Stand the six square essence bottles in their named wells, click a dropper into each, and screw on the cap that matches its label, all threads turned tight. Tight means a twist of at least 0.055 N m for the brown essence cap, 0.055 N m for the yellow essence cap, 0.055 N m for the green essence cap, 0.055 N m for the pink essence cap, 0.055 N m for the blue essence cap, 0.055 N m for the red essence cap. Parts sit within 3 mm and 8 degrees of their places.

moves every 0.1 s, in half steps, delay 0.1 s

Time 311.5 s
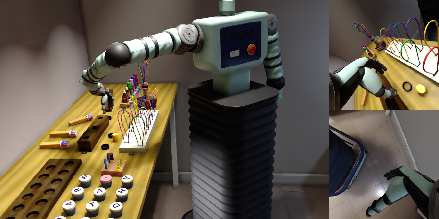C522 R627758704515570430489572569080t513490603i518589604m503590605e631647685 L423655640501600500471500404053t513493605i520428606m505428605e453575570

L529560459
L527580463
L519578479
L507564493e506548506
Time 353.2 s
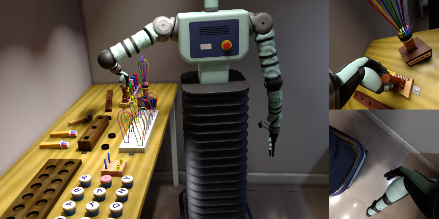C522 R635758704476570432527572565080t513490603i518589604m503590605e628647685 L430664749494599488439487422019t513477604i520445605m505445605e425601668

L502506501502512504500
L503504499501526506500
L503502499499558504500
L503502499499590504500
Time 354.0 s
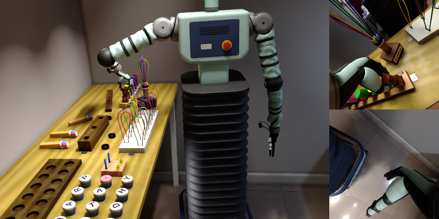C522 R635758703476570432527572565080t513490603i518589604m503590605e628647685 L430666749483599499402483492019t513478604i520446605m505446605e422601681

L499502497499606504500t500487497m501504498
L499502497499606504500
L498500499501606503500e502508533
L497502501500606500500
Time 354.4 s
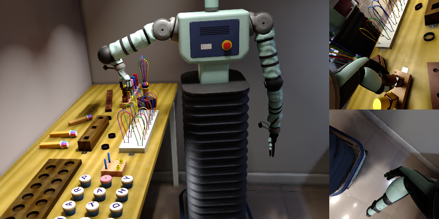C522 R635758703476570432527572565080t513490603i518589604m503590605e628647685 L430666748487598515433480572020t513478605i520446605m506446604e421601692

L497502501500606500500
L497502501501604503500e507516504
L499502502502604501500
L499502502500598500500
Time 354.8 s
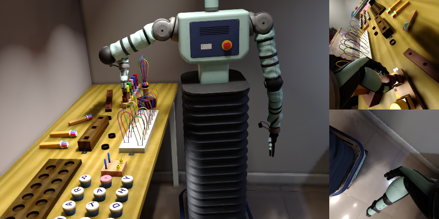C522 R635758703476570432527572565080t513490603i518589604m503590605e628647685 L430666748501598520505480598020t513478605i520446605m506445604e422603693

L501500503499562502500e510522488
hold
hold
hold
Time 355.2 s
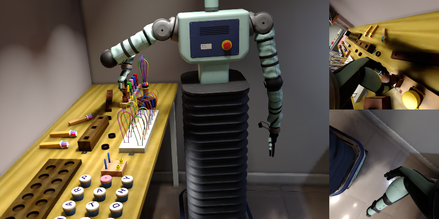C522 R635758703476570432527572565080t513490603i518589604m503590605e628647685 L430666748508598518540480589019t512478604i520446605m506445604e423606692

L501500503501498498500t500494498i500503499m500503499
L501500503501494498500t501500500i500501500m500501500
L502498501500488500500t500501500i500499500m500499500
L502494501500478500500t500501500i500498500m500498500
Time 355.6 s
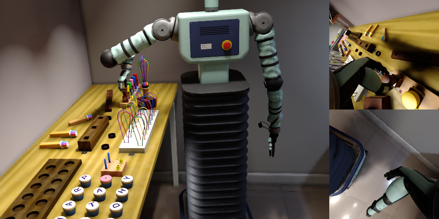C522 R635758703476570432527572565080t513490603i518589604m503590605e628647685 L430666748508598518537480591021t512479605i520446605m506445604e423605692

L503494502502446501500t500502500i500497500m500497500
L504494501500414500500t500502500i500497500m500497500
L504494501500402500500t501505500i500493500m500493501e494484506
L504494501500400500500
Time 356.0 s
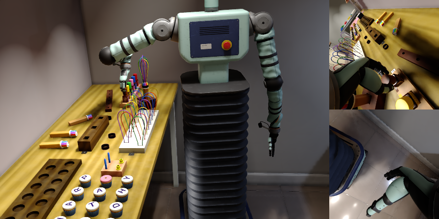C522 R635758704476570432527572565080t513490603i518589604m503590605e628647686 L430665749498598520490480597027t512481605i520442605m506441604e421601694

L503496499500400500500m500497501
L502496501500400500500t500501500e498498477
L503498502501402498500
L503498502500402500500
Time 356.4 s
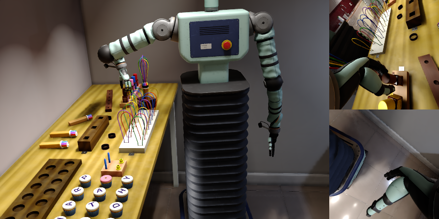C522 R635758704476570432527572565080t513490603i518589604m503590605e628647685 L430665749484598513425480563035t513485605i520437605m506437605e421600690

L502496501500400500500
L502496501500400500500m499499500e506504451
L502498501500402500500
L501498503500402500500
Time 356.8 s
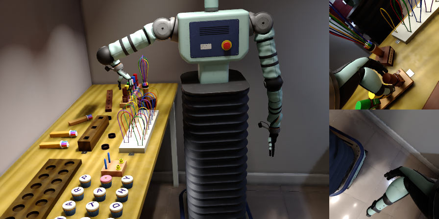C522 R635758704476570432527571565080t513490603i518589604m503590605e628647685 L430665749480598500402480502035t513485605i520437605m506437605e421600683

L501496503500400500500
L501496503502400501500e513500448
L500498500502400501500
L500498500500400500500e515504459
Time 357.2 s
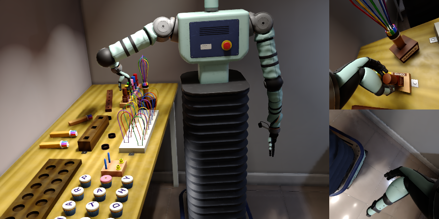C522 R635758704476570432527572565080t513490603i518589604m503590605e628647685 L430665749486598485435479427036t513485605i520437605m505436605e424599669

L500500500500400500500
L499500502500406500500e519520472
L501500503503442499500
hold
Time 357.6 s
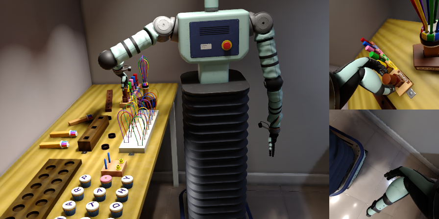C522 R635758703476570432527571565080t513490603i518589604m503590605e628647685 L430666749500598480498480402036t513485605i520437605m505436605e427603663

L502498501500498500500
hold
Lt500497500i500502500m500503500
L502498501t500495500i500508500m500505500
L502500501500504500500t500495500i500509500m500505500
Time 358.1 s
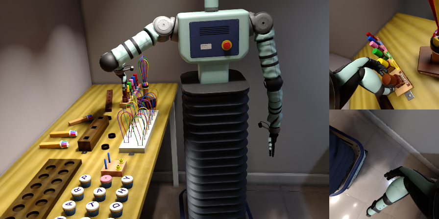C522 R635758704476570432527572565080t513490603i518589604m503590605e628647685 L430666749500598480502480402035t513484605i520437605m505437605e427603663

L503500499500506500500t500495500i500504500m500505500
L503498499500512500500t500496500i500503500m500505500
L502498501499524502500t500499500i500501500m500501500
L502498501499540502500t500494499i499504499m500502499
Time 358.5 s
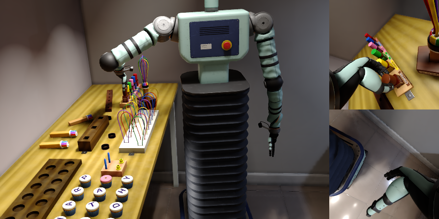C522 R635758703476570432527572565080t513490603i518589604m503590605e628647685 L430666749499598480494480402022t513479605i520444605m505444606e427602664

L503498499500566500500t501489497i499506498m500503498e485482523
L503498499500588500500t501487496i499507498m500504498
L503498502500596500500t501487496i499508498m500505498e486496539
L503498502500596500500t501488497i499509498
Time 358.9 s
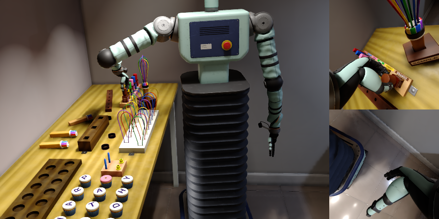C522 R635758703476570432527572565080t513490603i518589604m503590605e628647685 L430666748488598484444480420019t513477604i520445605m505445604e423599670

L503498499500596500500
L504498498500598500500
L501496498499598502500e492504552
L501498498499596502500
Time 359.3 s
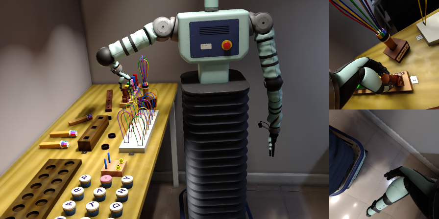C522 R635758704476570432527572565080t513490603i518589604m503590605e628647685 L430666749481598496404480479019t513477604i521446605m505446604e421599681

L501498498500596500500
L501498498500598500500
L499498497499596502500
L501498498499596502500
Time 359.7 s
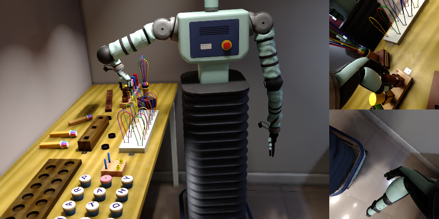C522 R635758704476570432527572565080t513490603i518589604m503590605e628647685 L430666749484598511415480550019t513477604i521446605m505446604e420599690

L500498500501598503500e503510524
L498498499501598503500
L500498500502596501500
L500498500502596501500
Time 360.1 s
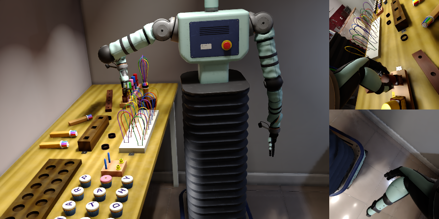C522 R635758704476570432527572565080t513490603i518589604m503590605e628647685 L430666748495598519472480594019t513478604i521446605m505446604e421601694

L500498500502596501500e508520491
L500498500502590501500
L501498503501554503500
L502498501499518502500
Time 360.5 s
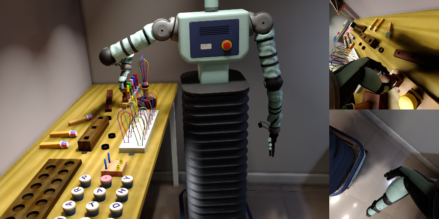C522 R635758704476570432527572565080t513490603i518589604m503590605e628647685 L430667748508598518538480590019t513478604i521446605m505445604e422604692

hold
hold
L502496501502496501500t501490497i499506498m500503499
L502496501503494499500t500497500i500502500m500501500
